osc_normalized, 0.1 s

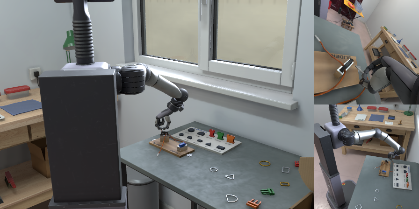R 468 -292 54, -15 2 -99, 8 100 0, 0, tips 15 32 91, 16 43 92, 5 38 53, -8 37 47. Base. Camera -1234 -214 742, 95 -3 -31, -4 -100 -2

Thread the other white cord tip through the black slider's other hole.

[-0.022, 0.001, 0.000, 0.000, 0.000, 0.014, 1.00, 0.000, 0.000, 0.000, 0.000, 0.000, 0.000, 0.000, 0.000, 0.000, 0.000, 0.000, 0.000, 0.000, 0.000, 0.000]
